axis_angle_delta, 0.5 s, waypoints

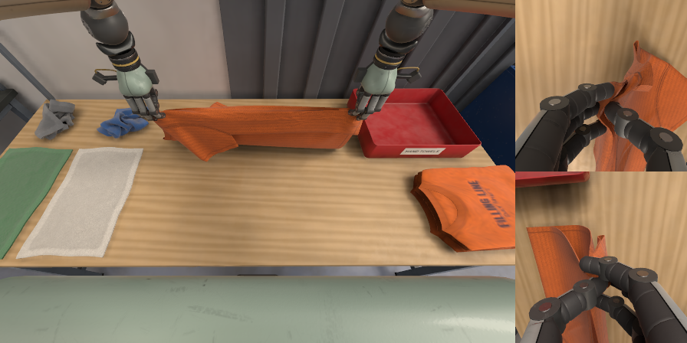R 603 -298 1058, 0 0 -100, -100 -1 0, 0, tips 0 -2 142, 23 -11 140, 0 13 150, -23 -4 143. L 598 302 1056, -1 0 -100, 100 0 -1, 3, tips 0 13 144, 23 4 144, 0 -8 148, -23 1 144. Base. Head 0 57. Camera 126 0 1480, 54 0 -84, 0 -100 0

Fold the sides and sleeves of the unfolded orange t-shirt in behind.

right position: 0.3 -0.1 0.6; rotation: 0.52 -0.55 -0.65 0.5; thumb: 0.0 1.9 -1.3; index: 0.0 0.0 0.0; middle: 0.0 -2.4 -1.1; ring: 0.0 -0.5 -0.4
left position: 0.2 0.0 0.6; rotation: -0.74 -0.57 0.36 0.5; gripper: 0.0; thumb: 0.0 -2.7 -1.5; index: 0.0 1.1 -0.6; middle: 0.0 1.8 -0.9; ring: 0.0 0.9 -0.5
base: 0.0 0.0 0.0
